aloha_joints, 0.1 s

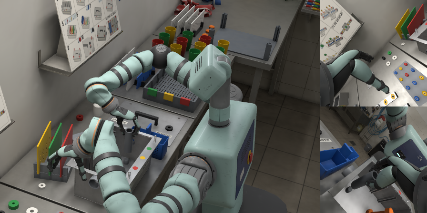R joints 105 43 -92 91 -85 129 9, 380 -104 148, -17 -3 -99, -97 -17 17, 22, tips 11 22 104, 20 55 105, 6 58 105. L joints 4 98 37 130 123 -100 77, 382 339 280, 0 0 -100, -100 0 0, 81, tips 13 10 103, 18 -89 104, 3 -90 105. Torso joints 229. Base. Camera -190 1382 1256, 25 -81 -53, -93 -36 11
[0.072, 1.718, 0.653, 2.262, 2.140, -1.750, 1.338, 1.00, 0.013, 0.010, 0.103, 0.018, -0.089, 0.104, 0.003, -0.090, 0.105, 1.824, 0.753, -1.602, 1.580, -1.486, 2.252, 0.157, 0.27, 0.011, 0.022, 0.104, 0.020, 0.055, 0.105, 0.006, 0.058, 0.105, 0.229, 0.000, 0.000, 0.000]

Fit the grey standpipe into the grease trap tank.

[0.073, 1.720, 0.652, 2.262, 2.140, -1.749, 1.339, 1.00, 0.013, 0.010, 0.103, 0.018, -0.089, 0.104, 0.003, -0.090, 0.105, 1.787, 0.740, -1.606, 1.578, -1.495, 2.211, 0.173, 0.08, 0.014, 0.042, 0.098, 0.018, 0.045, 0.102, 0.005, 0.049, 0.103, 0.229, 0.000, 0.000, 0.000]
